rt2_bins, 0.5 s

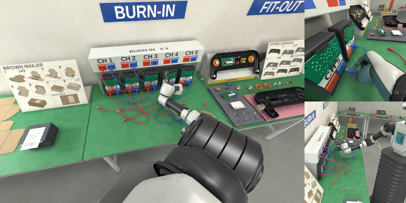R 370 -688 47, 51 -39 -76, -61 -80 0, 3, tips 16 34 125, 16 60 125, 7 45 63, -10 43 56, -22 42 51. Base. Head -49 49. Camera 53 -65 688, 42 -49 -76, -75 -66 2

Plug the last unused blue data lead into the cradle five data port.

0 138 120 127 125 123 126 255 128 128 128 128 128 128 128 128 128 128 128 128 128 128 128 128 128 128 128 128
